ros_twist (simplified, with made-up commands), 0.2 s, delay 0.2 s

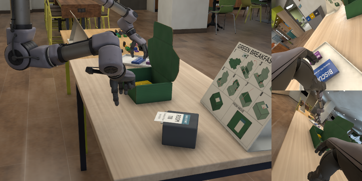R 325 -134 905, 2 17 -98, 8 98 17, 62, tips 15 8 125, 24 85 126, 5 85 126, -11 40 66, -27 37 59. L 247 697 841, 0 0 -100, -97 23 0, 64, tips 15 -7 124, 24 -86 125, 5 -86 126, -11 -40 66, -27 -38 59. Base. Camera 581 -1209 1345, -17 92 -35, 98 19 1

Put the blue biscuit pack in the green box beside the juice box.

right_twist: {linear: {x: 0.000, y: 0.000, z: 0.000}, angular: {x: 0.00, y: 0.00, z: 0.00}}
right_gripper: {position: 0.062}
right_thumb: {thumb_x: 0.000, thumb_y: 0.000, thumb_z: 0.000}
right_index: {index_x: 0.000, index_y: 0.000, index_z: 0.000}
right_middle: {middle_x: 0.000, middle_y: 0.000, middle_z: 0.000}
right_ring: {ring_x: 0.000, ring_y: 0.000, ring_z: 0.000}
right_little: {little_x: 0.000, little_y: 0.000, little_z: 0.000}
left_twist: {linear: {x: -0.002, y: 0.000, z: -0.035}, angular: {x: 0.00, y: 0.00, z: 0.00}}
left_gripper: {position: 0.064}
left_thumb: {thumb_x: 0.000, thumb_y: 0.000, thumb_z: 0.000}
left_index: {index_x: 0.000, index_y: 0.000, index_z: 0.000}
left_middle: {middle_x: 0.000, middle_y: 0.000, middle_z: 0.000}
left_ring: {ring_x: 0.000, ring_y: 0.000, ring_z: 0.000}
left_little: {little_x: 0.000, little_y: 0.000, little_z: 0.000}
cmd_vel: {linear: {x: 0.000, y: 0.000}, angular: {z: 0.00}}
